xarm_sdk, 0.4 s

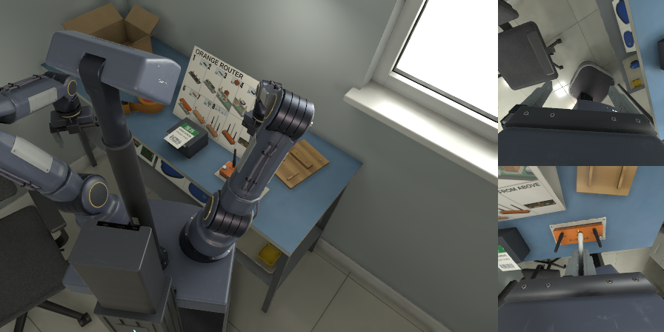R 377 -246 179, -16 12 -98, -58 -81 0, 8. L 279 299 213, 0 0 -100, 41 -91 0, 110. Base. Camera -443 -239 1119, 62 0 -79, 11 -99 8
right.set_servo_cartesian([376.9, -245.5, 178.7, 179.9, 11.6, -35.7])
right.set_gripper_position(59)
left.set_servo_cartesian([279.5, 299.2, 213.1, -179.9, -0.1, 23.9])
left.set_gripper_position(850)
base.move(0.0, 0.0, 0.0)

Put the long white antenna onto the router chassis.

right.set_servo_cartesian([369.8, -230.0, 147.2, 180.1, 12.0, -25.2])
right.set_gripper_position(0)
left.set_servo_cartesian([279.6, 299.3, 212.9, -180.0, 0.0, 23.9])
